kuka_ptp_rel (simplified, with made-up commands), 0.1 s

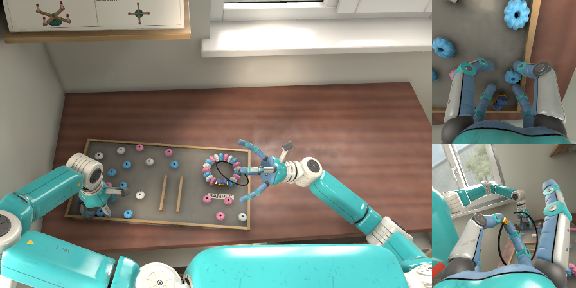R joints 40 19 -40 96 142 -44 66, 389 74 199, -18 92 35, 39 40 -83, 6, tips 0 -10 123, 75 0 122, 0 10 123, -75 0 122. L joints 83 98 -102 113 -85 61 -111, 374 473 22, 1 0 -100, -77 -64 -1, 44, tips 0 28 123, 29 0 123, 0 -29 123, -29 0 123. Torso joints 368. Base. Camera -138 196 1080, 57 -5 -82, -3 -100 4

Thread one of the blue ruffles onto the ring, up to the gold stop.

R: GRIP(0.0)
L: PTP_REL {A1 -0.19, A2 -0.10, A3 -0.06, A4 -0.15, A5 -0.06, A6 -0.22, A7 -0.08}
L: GRIP(44.0)
